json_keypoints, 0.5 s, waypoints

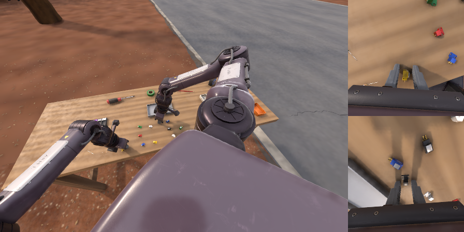R 394 -410 816, 20 5 -98, -25 97 0, 23. L 472 -156 816, 7 -20 -98, -94 -34 0, 28. Camera 93 -69 1446, 30 -53 -79, -87 -50 0
{"right": {"points": [369.7, -416.3, 933.4, 399.5, -430.5, 816.0, 388.8, -389.0, 816.1]}, "left": {"points": [463.7, -132.8, 933.8, 449.9, -164.3, 816.4, 494.8, -148.2, 816.5]}}

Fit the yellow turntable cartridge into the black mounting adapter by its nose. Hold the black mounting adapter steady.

{"right": {"points": [371.0, -415.5, 934.3, 397.8, -419.2, 816.9, 392.6, -399.9, 816.8]}, "left": {"points": [463.5, -132.9, 934.0, 462.7, -159.7, 816.6, 481.5, -153.0, 816.6]}}
